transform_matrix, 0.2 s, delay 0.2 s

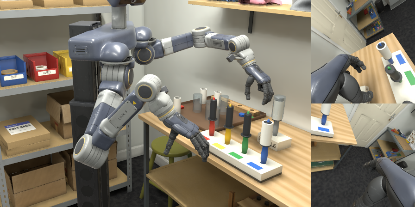R 363 -436 216, 0 0 -100, 100 0 0, 96, tips 15 -12 123, 21 106 124, 4 106 125, -13 107 122, -28 104 102. L 602 10 257, -1 -1 -100, -85 53 0, 57, tips 15 -11 124, 24 -83 126, 6 -83 125, -10 -40 65, -21 -39 59. Base. Camera 454 -1413 731, -18 92 -34, 98 19 1
right matrix: 0.000 1.000 -0.003 0.363 1.000 0.000 0.002 -0.436 0.002 -0.003 -1.000 0.216; gripper: 0.096; thumb: 0.015 -0.012 0.123; index: 0.021 0.106 0.124; middle: 0.004 0.106 0.125; ring: -0.013 0.107 0.122; little: -0.028 0.104 0.102
left matrix: -0.529 -0.848 -0.011 0.602 -0.848 0.530 -0.012 0.010 0.016 0.003 -1.000 0.257; gripper: 0.057; thumb: 0.015 -0.011 0.124; index: 0.024 -0.083 0.126; middle: 0.006 -0.083 0.125; ring: -0.010 -0.040 0.065; little: -0.021 -0.039 0.059
base: 0.000 0.000 0.000

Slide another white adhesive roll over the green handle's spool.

left matrix: -0.531 -0.847 -0.017 0.576 -0.847 0.531 -0.011 0.104 0.019 0.009 -1.000 0.239; ring: -0.010 -0.040 0.066; little: -0.021 -0.040 0.059
